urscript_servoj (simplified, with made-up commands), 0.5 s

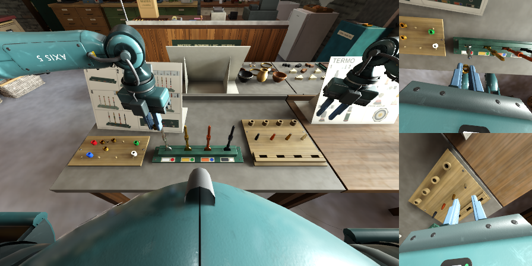R joints 87 69 -82 81 -92 95 -138, 477 -467 160, 0 0 -100, -50 -86 0, 28. L joints 106 41 -96 117 -78 89 -115, 386 136 196, 0 1 -100, -17 -99 -1, 15. Torso joints 368. Base. Head 0 50. Camera 106 0 492, 64 0 -77, 0 -100 0
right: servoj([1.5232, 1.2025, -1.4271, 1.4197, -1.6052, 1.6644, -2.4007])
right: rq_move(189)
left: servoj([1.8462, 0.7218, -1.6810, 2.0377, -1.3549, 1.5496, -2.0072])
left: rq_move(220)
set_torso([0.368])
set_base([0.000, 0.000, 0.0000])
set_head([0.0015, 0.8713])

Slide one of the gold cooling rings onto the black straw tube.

right: servoj([1.5221, 1.2030, -1.4275, 1.4200, -1.6046, 1.6626, -2.4008])
left: servoj([1.8687, 0.3151, -1.6494, 1.7723, -1.2868, 1.5319, -1.7822])
left: rq_move(233)
set_base([0.000, 0.000, -0.0002])
